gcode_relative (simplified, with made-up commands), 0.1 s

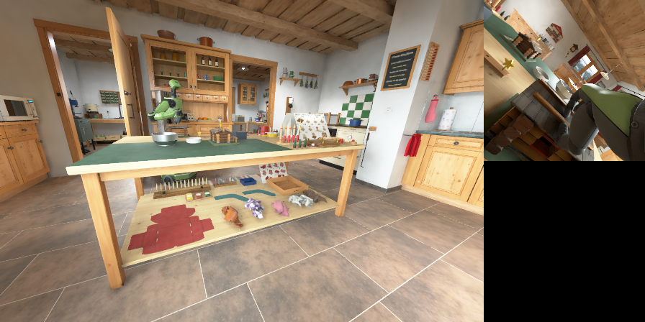R 427 -536 871, 4 -48 -88, 56 -72 42, 5, tips 18 31 106, 20 57 107, 7 45 63, -10 43 56. Base. Camera 1483 -2022 988, -23 93 -27, 97 24 2

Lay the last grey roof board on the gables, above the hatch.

G91 G1 X0.1 Y1.9 Z3.4 A0.0 B0.0 C0.0 S6.2
